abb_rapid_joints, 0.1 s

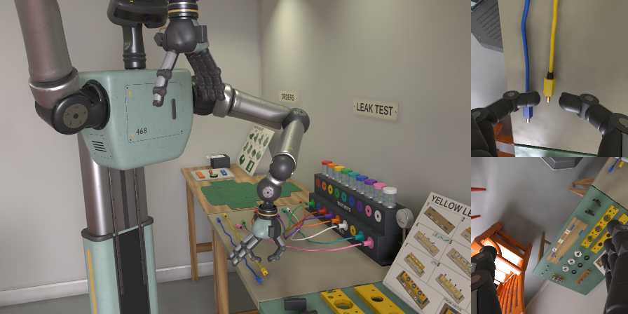R joints 160 22 -130 100 -77 60 62, 456 -165 583, 0 0 -100, 0 100 0, 126, tips 0 -75 145, 23 74 147, 0 74 147, -23 74 147. L joints 61 57 -99 121 -66 -26 24, 325 232 38, -6 -7 -100, 56 82 -9, 19, tips 0 20 129, 23 -103 129, 0 -18 130, -23 -102 130. Torso joints 838. Base. Camera 1112 -753 628, -66 73 -20, 75 66 -4
T_ROB_R: MoveAbsJ [160.1,21.6,-129.8,100.3,-77.3,60.3,61.7], vmax, fine, tool0;
T_ROB_R: g_MoveTo 126.1;
T_ROB_R: Set_thumb [0.0,-75.3,145.1];
T_ROB_R: Set_index [23.0,73.6,146.7];
T_ROB_R: Set_middle [0.0,73.6,146.7];
T_ROB_R: Set_ring [-23.0,73.6,146.7];
T_ROB_L: MoveAbsJ [60.8,56.5,-98.5,120.9,-66.2,-25.6,24.1], vmax, fine, tool0;
T_ROB_L: g_MoveTo 19.5;
T_ROB_L: Set_thumb [0.0,19.6,129.2];
T_ROB_L: Set_index [23.0,-102.6,129.1];
T_ROB_L: Set_middle [0.0,-17.5,130.4];
T_ROB_L: Set_ring [-23.0,-102.2,129.5];
Set_torso [838.4];
Set_base [0.0,0.0,0.0];

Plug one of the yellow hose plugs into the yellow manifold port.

T_ROB_L: MoveAbsJ [57.6,57.0,-99.5,119.4,-62.1,-27.9,20.9], vmax, fine, tool0;
T_ROB_L: Set_thumb [0.0,19.5,129.4];
T_ROB_L: Set_index [23.0,-102.3,129.5];
T_ROB_L: Set_middle [0.0,-17.6,130.7];
T_ROB_L: Set_ring [-23.0,-102.8,129.6];
Set_base [0.0,-0.1,0.0];
